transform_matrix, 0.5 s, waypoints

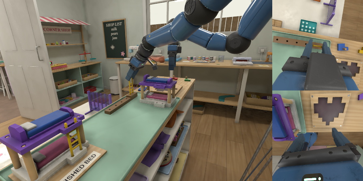R 539 -271 171, 1 1 -100, 24 -97 0, 94. L 717 -87 133, 56 4 -83, 7 -100 0, 36. Camera 220 589 329, 53 -78 -32, -83 -55 -5
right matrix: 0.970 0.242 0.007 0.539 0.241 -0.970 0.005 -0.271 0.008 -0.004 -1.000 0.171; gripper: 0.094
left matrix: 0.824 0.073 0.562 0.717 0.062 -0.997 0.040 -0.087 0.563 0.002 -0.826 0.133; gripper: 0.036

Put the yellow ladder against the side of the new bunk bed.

right matrix: 0.970 0.242 0.008 0.539 0.242 -0.970 0.005 -0.271 0.009 -0.003 -1.000 0.171
left matrix: 0.815 -0.168 0.555 0.704 -0.138 -0.986 -0.096 -0.079 0.563 0.002 -0.826 0.220; gripper: 0.027
